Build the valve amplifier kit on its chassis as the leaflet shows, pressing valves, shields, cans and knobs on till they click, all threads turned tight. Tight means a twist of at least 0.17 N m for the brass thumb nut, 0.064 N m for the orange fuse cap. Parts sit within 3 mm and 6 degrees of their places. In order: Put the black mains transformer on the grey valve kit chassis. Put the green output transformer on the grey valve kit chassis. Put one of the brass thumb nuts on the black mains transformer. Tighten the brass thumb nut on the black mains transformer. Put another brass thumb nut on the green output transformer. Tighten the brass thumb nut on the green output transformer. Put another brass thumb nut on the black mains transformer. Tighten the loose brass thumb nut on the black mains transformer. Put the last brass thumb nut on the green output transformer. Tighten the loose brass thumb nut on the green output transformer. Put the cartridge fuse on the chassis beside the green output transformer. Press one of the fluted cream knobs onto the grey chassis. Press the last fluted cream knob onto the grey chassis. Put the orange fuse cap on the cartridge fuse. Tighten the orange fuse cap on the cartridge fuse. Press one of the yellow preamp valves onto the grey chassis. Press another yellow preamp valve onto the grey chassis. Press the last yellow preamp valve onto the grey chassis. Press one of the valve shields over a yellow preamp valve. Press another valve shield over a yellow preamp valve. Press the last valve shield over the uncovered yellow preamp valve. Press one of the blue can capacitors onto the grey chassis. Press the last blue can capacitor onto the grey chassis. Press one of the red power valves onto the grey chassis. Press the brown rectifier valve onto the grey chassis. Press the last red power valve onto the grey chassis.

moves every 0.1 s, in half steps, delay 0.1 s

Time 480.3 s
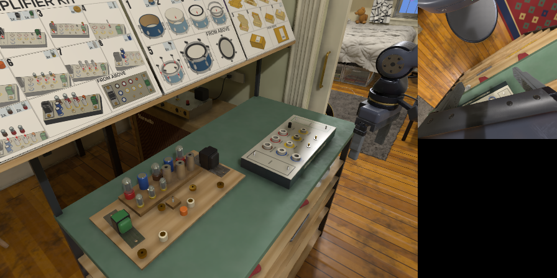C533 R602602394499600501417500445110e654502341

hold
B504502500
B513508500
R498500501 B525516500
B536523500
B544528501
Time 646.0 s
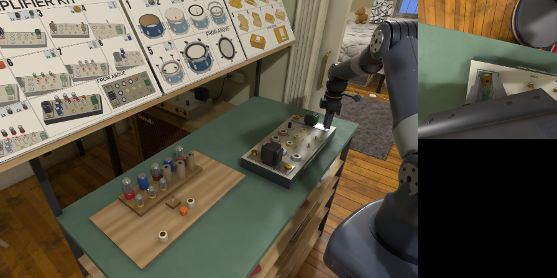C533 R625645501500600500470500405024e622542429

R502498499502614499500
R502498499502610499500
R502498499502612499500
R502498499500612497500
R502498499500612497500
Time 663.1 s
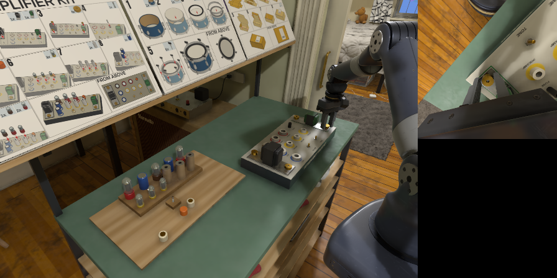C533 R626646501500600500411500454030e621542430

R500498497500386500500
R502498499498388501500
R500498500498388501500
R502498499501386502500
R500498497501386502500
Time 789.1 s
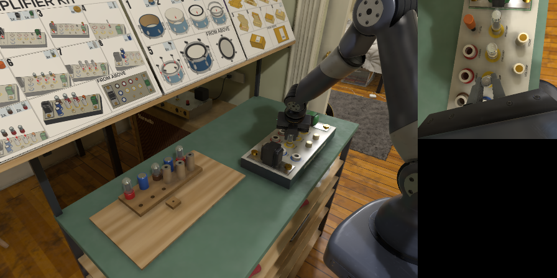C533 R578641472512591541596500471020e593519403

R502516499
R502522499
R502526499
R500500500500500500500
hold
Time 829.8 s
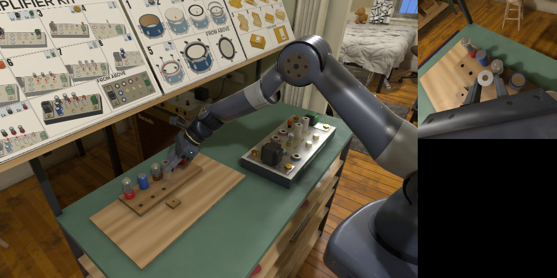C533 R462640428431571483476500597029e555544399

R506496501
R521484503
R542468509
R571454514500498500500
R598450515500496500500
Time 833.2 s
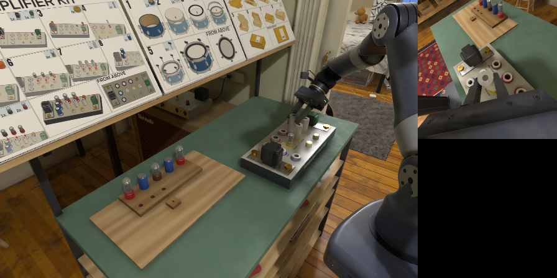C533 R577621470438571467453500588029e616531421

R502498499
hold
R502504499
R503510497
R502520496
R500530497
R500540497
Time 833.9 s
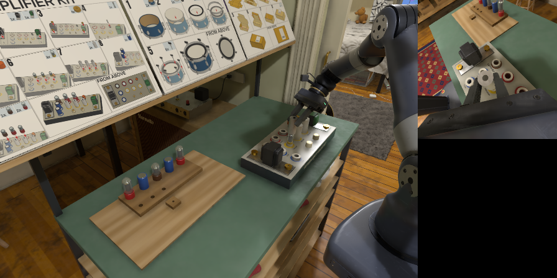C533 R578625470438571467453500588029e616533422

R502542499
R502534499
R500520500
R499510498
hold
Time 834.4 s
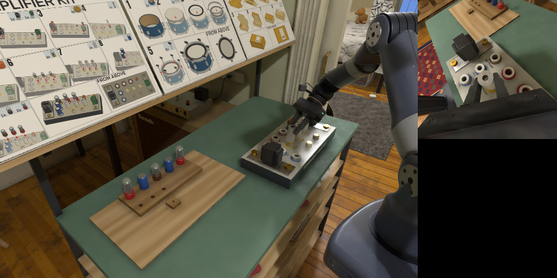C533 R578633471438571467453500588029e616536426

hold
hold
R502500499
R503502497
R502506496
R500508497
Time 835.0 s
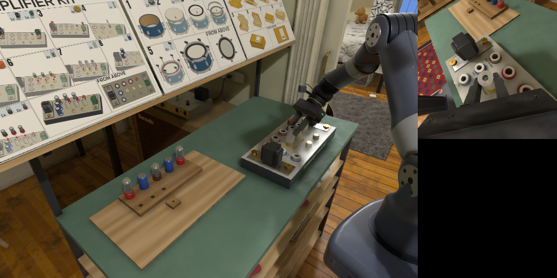C533 R578634470438571467453500588029e616537426

R499510498
R500510500
R502510499
R502510499
R500510497
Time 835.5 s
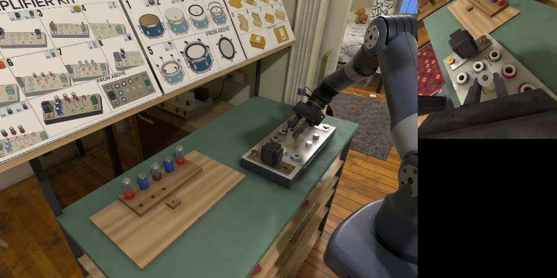C533 R578637470438571467453500588029e616538427

R500510497
R502498499
hold
hold
hold
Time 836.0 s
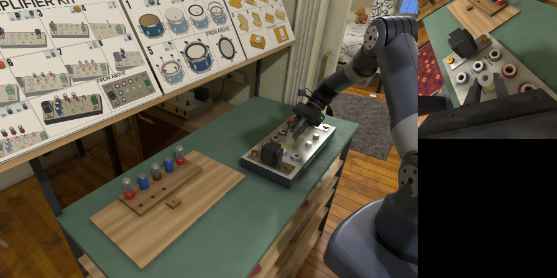C533 R578638470437571467453500588029e616539427

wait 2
R500500497
R500504497
R502508499
R502514499
R500518497
R500500500500500500500
R502498499500500497500
hold
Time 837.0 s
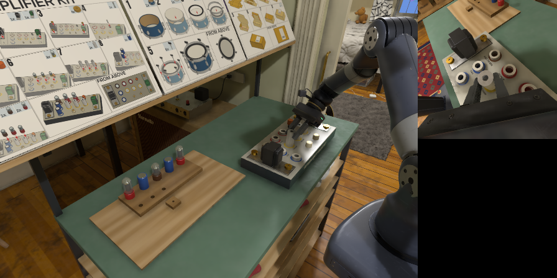C533 R578638470437570467453499588029e616539428

hold
hold
hold
R502496499
R502494499
hold
hold
R502498499500500500500
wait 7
R500498497500500500512
hold
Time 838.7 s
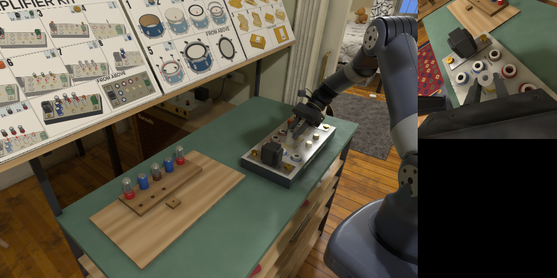C533 R577638470437571467453499588029e616539427

hold
hold
R502496499
R502484499499500498500
R500470497
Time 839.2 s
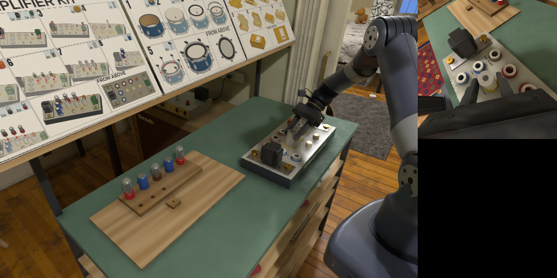C533 R578637470437571467453500588041e616538427

R494456492
R483448483500502500500
R458446462498506501500
R433450441498510501500
R413466427500512500500
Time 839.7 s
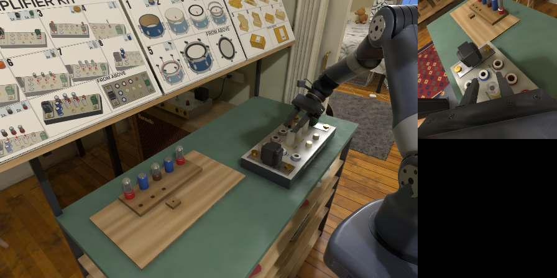C533 R573626466437571468455500589041e614530420

R405482423502514499500
R399496423500516497500
R399504428500518497500
R395510434500518497500
R391512438502520496500
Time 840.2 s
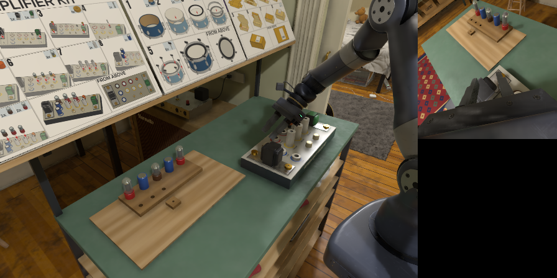C533 R547622447434572477468501595041e602519405

R390518446503522495500
R388520453502522493500
R384524464502524490500
R380526475503528487500
R379526489501530486500
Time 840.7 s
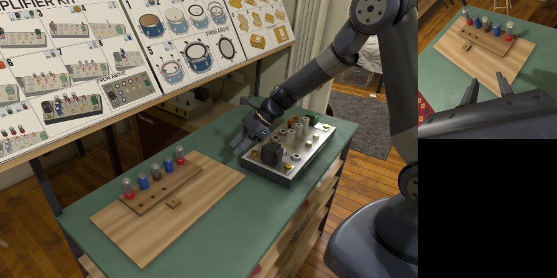C533 R516628433436576491488501599041e586518395

R380526503501530486500
R381526516500530484500
R386526525500530482500
R390526534499532480500
R400524539497532481500
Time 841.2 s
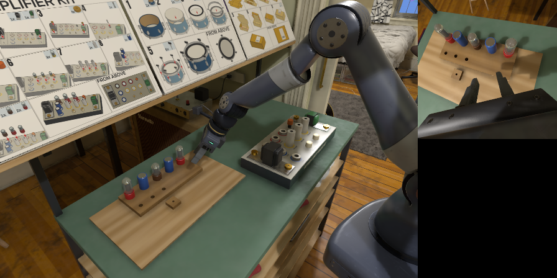C533 R481636435450586508518501598041e561532393

R423520538498526486500
R449512532499518490500
R477504519
hold
hold
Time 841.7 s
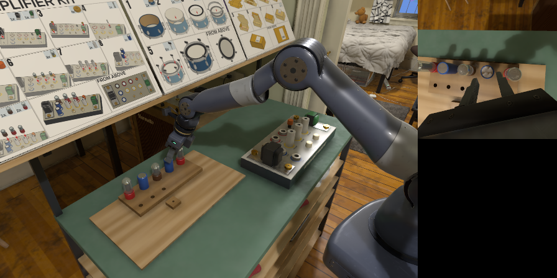C533 R465640442461591514534500594041e551545395

R503498500500500500500
hold
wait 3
R504498499
R506496501
R506496501
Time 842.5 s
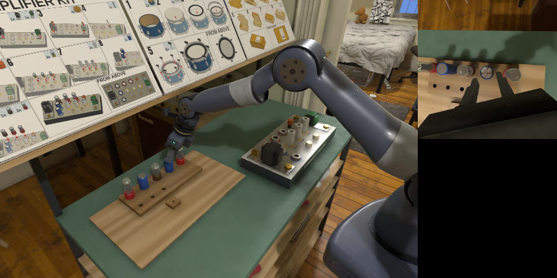C533 R465640442461591514534500594041e551545395

hold
hold
hold
R498500501
R491506502501502502500
R487526503
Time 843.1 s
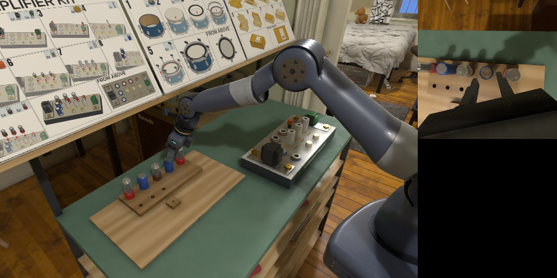C533 R465640443461591514534500594041e551546395

R484540506
R484538506
R488530505
R496514501
hold
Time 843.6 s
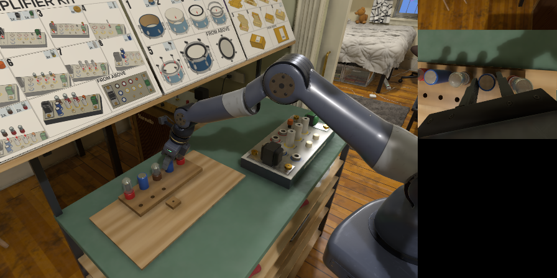C533 R461649444461591515535500594041e547554397

hold
R503498500
hold
hold
R502498499500500500479
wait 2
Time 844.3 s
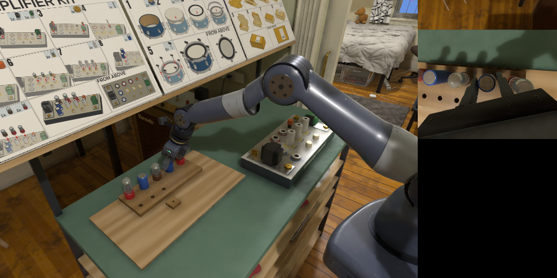C533 R461649444461591515535500594036e547554397

hold
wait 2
R503492500
R503482500
R503472500
R503468500
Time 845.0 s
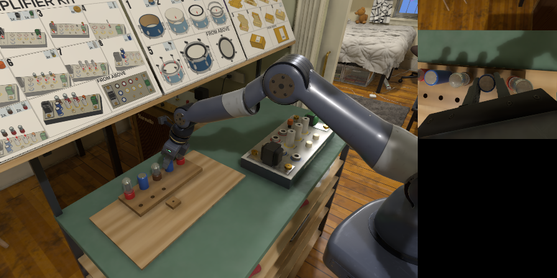C533 R461648444461591515535500594032e547553397

R503474500
hold
hold
hold
hold
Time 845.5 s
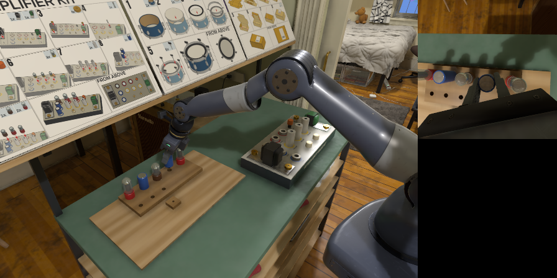C533 R461643444461591515535500594032e548551396

R522486489500500503500
R547472479501500507500
R577458467503500510500
R600456458505500512500
R615454454504500515500
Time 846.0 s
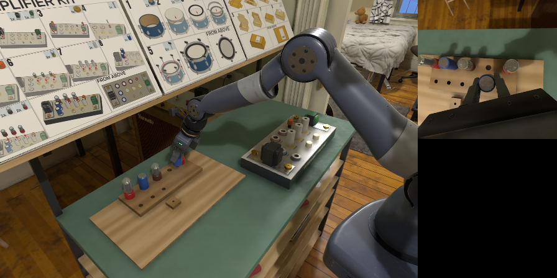C533 R472637439455588516535500594032e555539393

R622456456504500515500
R624458459503498513500
R627456459503498513500
R628456466505500512500
R629458471503500510500
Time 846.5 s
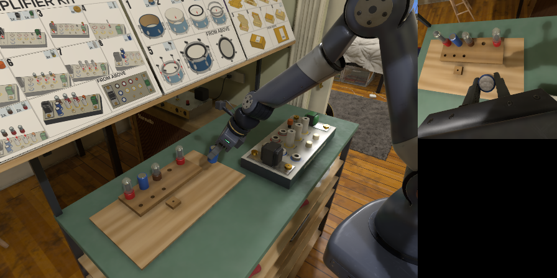C533 R505626428444580520534501594032e578516383

R630460481502500509500
R629462492502500506500
R629464507
R627468527499498498500
R617478556495498491500
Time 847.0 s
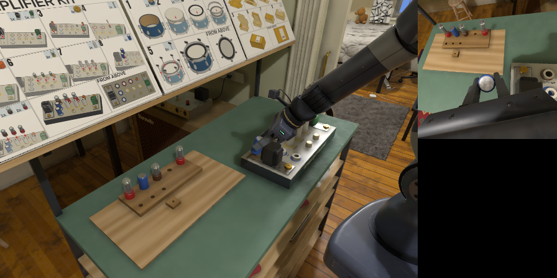C533 R540615426440577522535500594032e603504372

R605490582493500482500
R586512603491500476500
R569534614489500475500
R547562604491500476500
R532582585493500480500
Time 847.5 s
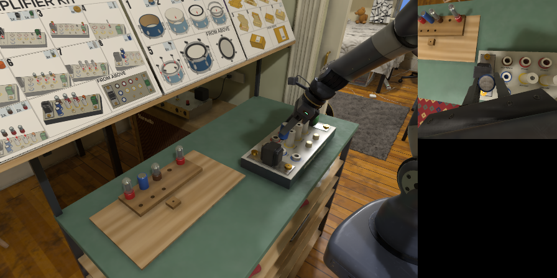C533 R565620452455588515534501594032e607508387

R515580552497500487500
R505564525
R501538507
R501516502
hold
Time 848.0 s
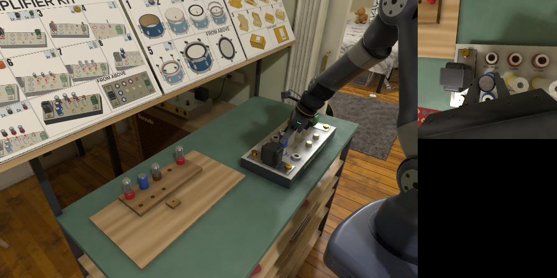C533 R567634459460591514534501594032e604515400

R502502499
R500500500
hold
hold
R500502497
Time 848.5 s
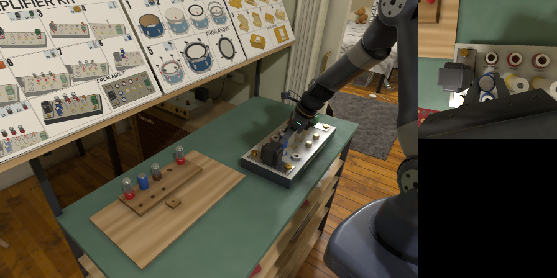C533 R567635459461591514534501594032e604515401

R499504498
R499506498
R500508500
R502510499
R502510499
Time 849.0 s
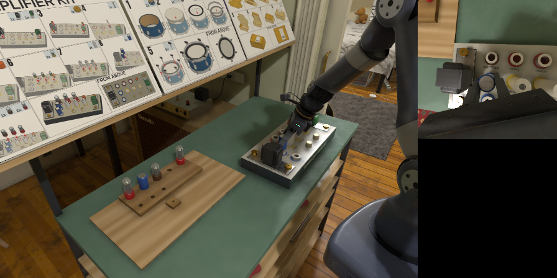C533 R566637459461591514534501594032e604516402

R502510499
R502512499
R500516500
R500518500
R500520500
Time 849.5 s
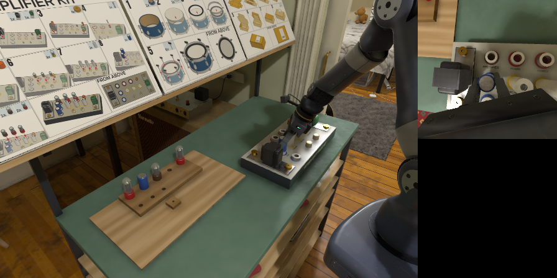C533 R566639459460591514534501594031e603517403

R500520500
R500500500
hold
hold
hold
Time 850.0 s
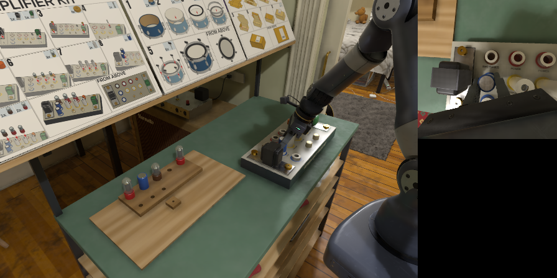C533 R566639459461591514534501594032e603517403

hold
hold
R500498500
R500496500
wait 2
R500496500500500500513
hold
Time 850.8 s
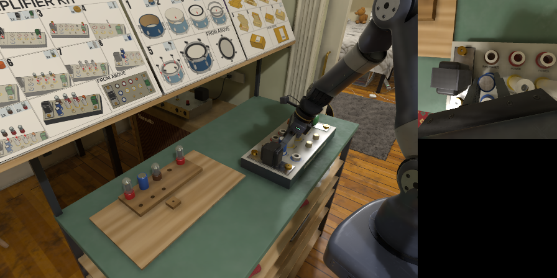C533 R566639459461591514534501594033e603517403

hold
hold
R503494497
R506482498502500499500
R509466495503496500500
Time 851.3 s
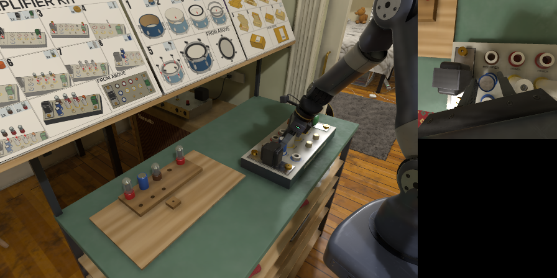C533 R566638459461591514534500594045e603517403

R509448492501490502500
R507438486500468503500
R502434480500438503500
R497442474498414504500
R490458472499398506500
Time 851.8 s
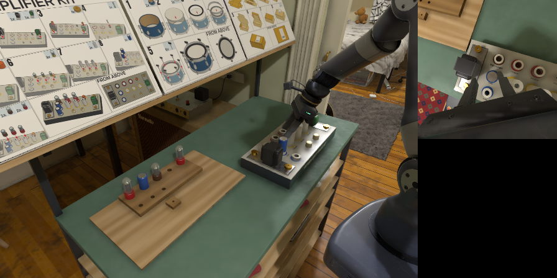C533 R568623456457590501501499600045e607512395

R486474470498390507500
R483486470495388507500
R480492470494386505500
R480496473493386504500
R480500475491388502500
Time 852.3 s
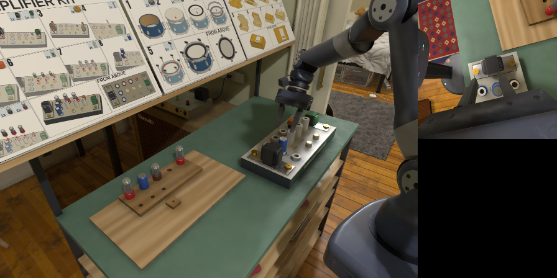C533 R563617448475588460415500552045e602518404

R478504477491388502500
R475504479493388501500
R472506482492388499500
R466508484492388496500
R460508486493388495500
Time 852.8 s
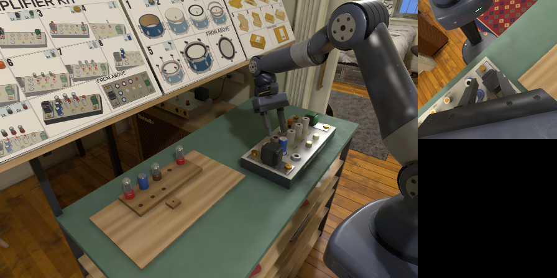C533 R556619443526584453412500452045e584528409

R457508489495388494500
R451508491495388494500
R440510493496388493500
R430510494499388490500
R417508491501388489500
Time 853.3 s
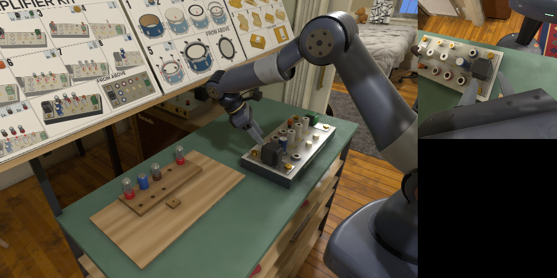C533 R541622440560580499498500400045e565532398

R404506488502390490500
R390506487506390492500
R377506483509388492500
R364506481510390494500
R359506477510398497500
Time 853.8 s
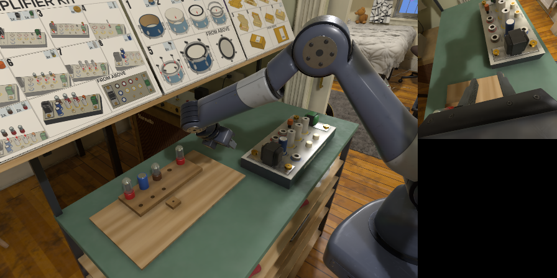C533 R511624437536572559586500448045e554531379

R353506474512402498500
R352508470511408501500
R352512470511416504500
R352514467511422507500
R359520469509430508500
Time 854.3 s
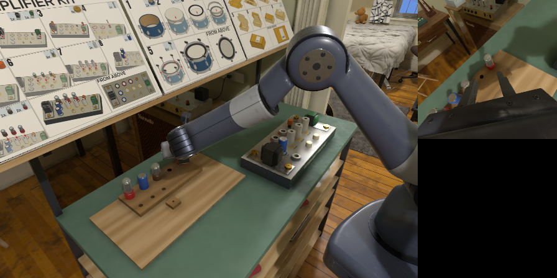C533 R471626429477564574595499530045e549534371

R367530468509436508500
R396538475506452508500
R433544485502470506500
R468534496501486504500
R491518502
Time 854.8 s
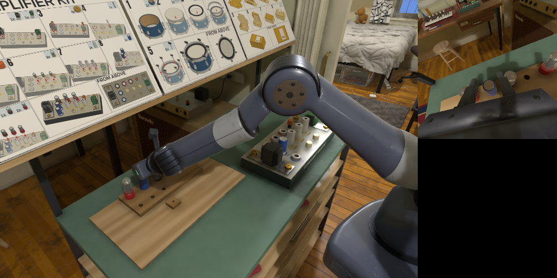C533 R443636422445558560573499568045e540547372

R501502502
hold
R503496500498500501500
hold
hold
